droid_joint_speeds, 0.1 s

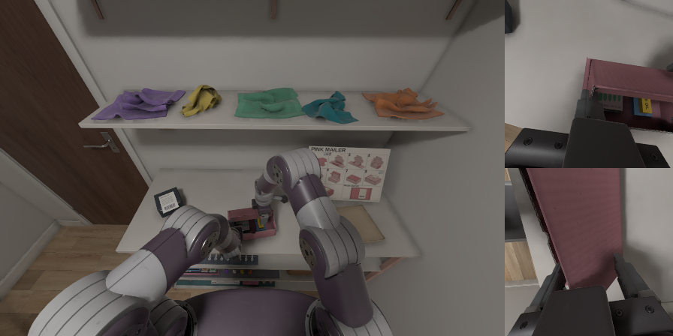R joints -19 48 9 96 -3 22 -78, 485 -51 117, 10 1 -100, 98 15 10, 76. L joints -30 -3 94 75 -132 37 165, 432 89 107, 71 10 -70, 12 -99 -3, 2. Torso joints 778. Base. Camera 25 -1 857, 72 -1 -70, -1 -100 0

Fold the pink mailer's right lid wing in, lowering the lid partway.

[0.00, 0.05, 0.01, -0.03, 0.00, -0.03, 0.00, 0.19, 0.00, 0.00, 0.00, 0.00, 0.00, 0.00, 0.00, 1.00, 0.000, 0.000, 0.000, 0.00]
